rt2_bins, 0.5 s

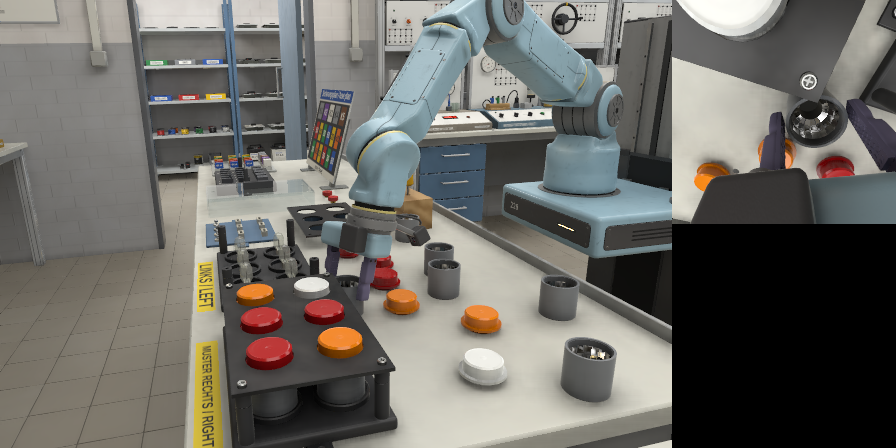R 654 316 43, 21 12 -97, 51 -86 1, 57. Base. Camera 831 952 335, -21 -94 -28, -97 23 -3

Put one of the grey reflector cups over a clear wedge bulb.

0 128 127 128 128 128 128 105 128 128 128
